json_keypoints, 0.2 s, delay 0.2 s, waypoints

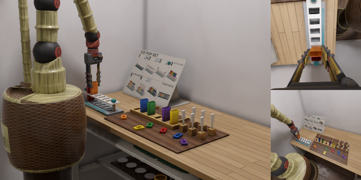R 362 309 131, 0 -1 -100, -98 -21 0, 42. Base. Camera -406 -1923 767, 40 87 -28, 91 -42 0
{"arm": {"points": [361.3, 310.0, 251.5, 392.0, 315.8, 131.5, 331.2, 302.8, 131.5]}, "base": [0.0, 0.0, 0.000]}

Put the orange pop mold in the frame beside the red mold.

{"arm": {"points": [361.0, 310.0, 220.9, 389.4, 316.2, 101.1, 334.2, 304.7, 100.7]}, "base": [0.3, 0.0, 0.000]}
